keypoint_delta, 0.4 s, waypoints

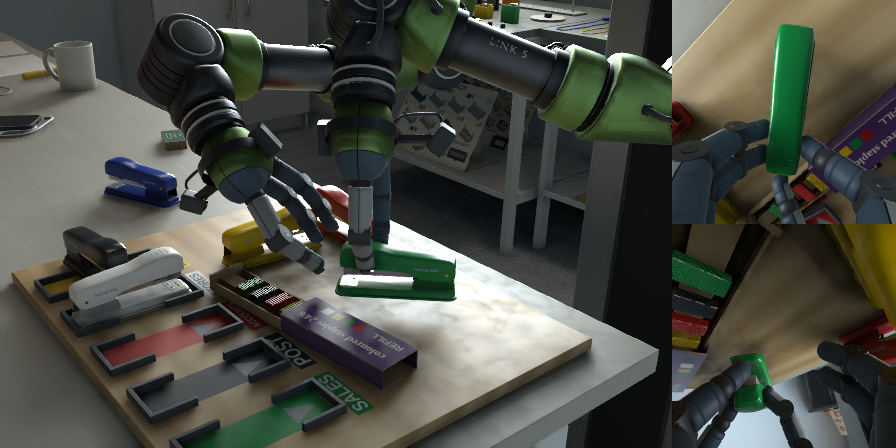R -24 347 745, 65 76 1, 8 -8 99, 55, tips 0 -36 145, 12 35 147, -12 35 147. L 29 334 702, 4 100 5, -14 6 -99, 20, tips 0 19 144, 12 -18 146, -12 -18 146. Camera 1160, 0 40 92, 100 1 0

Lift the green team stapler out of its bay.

R500500500500500496501499505t500500500i500500500m500500500 L495514500513499513509500483t500480491i500517493m500518493
